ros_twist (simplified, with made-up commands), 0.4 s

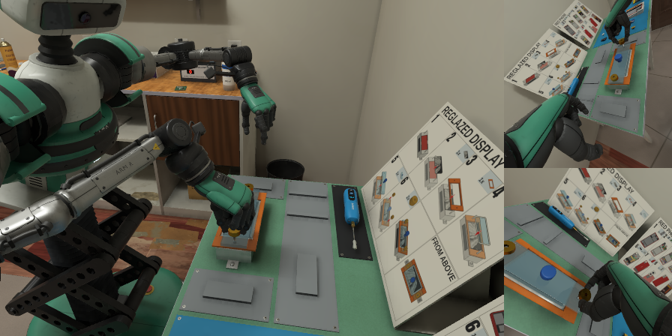R 489 -159 77, 0 0 -100, 100 -1 0, 10, tips 15 30 124, 15 64 125, 7 45 62, -10 43 55, -22 42 51. L 482 186 122, 0 0 -100, -70 71 0, 43, tips 15 -7 125, 15 -86 126, 6 -44 74, -10 -40 66, -21 -39 60. Base. Camera 595 -656 513, -12 85 -51, 99 15 1

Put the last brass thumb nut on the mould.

right_twist: {linear: {x: 0.002, y: 0.004, z: -0.011}, angular: {x: 0.00, y: 0.00, z: 0.00}}
right_gripper: {position: 0.000}
right_thumb: {thumb_x: 0.000, thumb_y: 0.000, thumb_z: 0.000}
right_index: {index_x: 0.000, index_y: 0.000, index_z: 0.000}
right_middle: {middle_x: 0.000, middle_y: 0.000, middle_z: 0.000}
right_ring: {ring_x: 0.000, ring_y: 0.000, ring_z: 0.000}
right_little: {little_x: 0.000, little_y: 0.000, little_z: 0.000}
left_twist: {linear: {x: 0.000, y: 0.000, z: 0.000}, angular: {x: 0.00, y: 0.00, z: 0.00}}
left_gripper: {position: 0.042}
left_thumb: {thumb_x: 0.000, thumb_y: 0.000, thumb_z: 0.000}
left_index: {index_x: 0.000, index_y: 0.000, index_z: 0.000}
left_middle: {middle_x: 0.000, middle_y: 0.000, middle_z: 0.000}
left_ring: {ring_x: 0.000, ring_y: 0.000, ring_z: 0.000}
left_little: {little_x: 0.000, little_y: 0.000, little_z: 0.000}
cmd_vel: {linear: {x: 0.000, y: 0.000}, angular: {z: 0.000}}
